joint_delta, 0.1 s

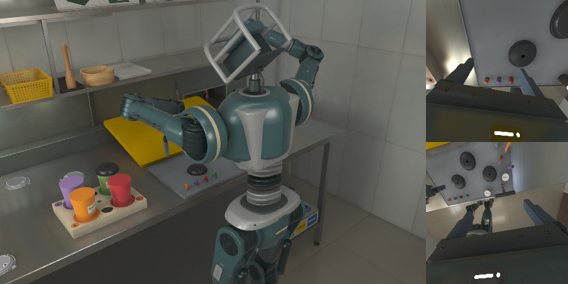R joints 130 62 -99 97 -67 113 -141, 401 -338 434, 0 0 -100, 0 -100 0, 110. L joints 96 12 -112 85 98 -70 54, 471 17 130, 0 0 -100, -28 -96 0, 97. Torso joints 488. Base. Camera -811 868 902, 70 -57 -43, -64 -77 -2

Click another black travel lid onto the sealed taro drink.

L468428507448487504528500 B500500500
